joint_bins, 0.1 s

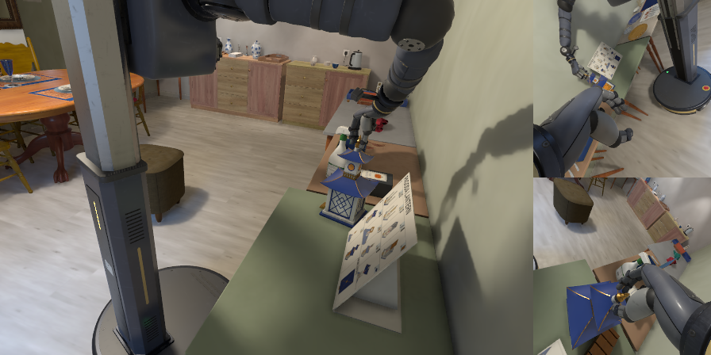R joints 79 69 -109 94 118 -32 -55, 497 -328 266, 0 1 -100, 55 83 1, 27, tips 15 26 125, 24 68 125, 6 68 125, -10 40 66, -21 39 59. L joints 58 75 -61 109 118 -79 -78, 396 294 402, 2 -1 -100, 27 96 -1, 36, tips 15 -21 124, 24 -72 125, 6 -72 125, -10 -40 66, -22 -39 59. Torso joints 797. Base. Camera -371 -740 607, 66 59 -47, 69 -72 6

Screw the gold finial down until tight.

124 118 137 111 136 97 89 73 128 128 128 128 128 128 128 128 128 128 128 128 128 128 128 128 128 128 128 128 128 128 95 128 128 128 128 128 128 128 128 128 128 128 128 128 128 128 128 128 128 128
